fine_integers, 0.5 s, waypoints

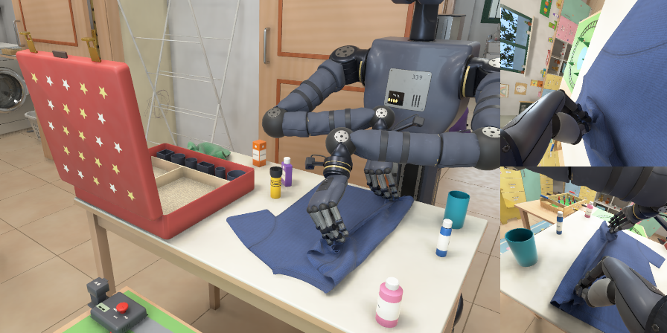R 334 74 33, -4 35 -94, 99 12 0, 0, tips 16 42 124, 22 48 125, 7 53 127, -13 47 121, -28 49 109. L 645 56 39, 9 46 -88, -98 19 0, 0, tips 14 -39 123, 22 -51 126, 4 -41 122, -12 -47 122, -28 -49 109. Base. Camera 1358 400 533, -72 -58 -38, -63 78 0
33449,7368,3326,-18969,-21296,-3437,0,1559,4224,12397,2157,4780,12486,669,5328,12733,-1252,4677,12120,-2806,4902,10943,64460,5592,3877,-17342,21089,4297,0,1441,-3918,12314,2162,-5135,12599,408,-4129,12198,-1241,-4736,12194,-2790,-4880,10939,0,0,0

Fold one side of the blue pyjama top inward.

33330,7428,3065,-19032,-21356,-3299,0,2032,7935,10281,1832,2641,11384,472,3691,11865,-1247,4747,12158,-2753,4985,10942,64461,5915,3262,-17552,20953,4343,0,2019,-7337,10436,1840,-2600,11306,530,-3704,11939,-1239,-4769,12194,-2783,-4875,10939,-4,0,-5
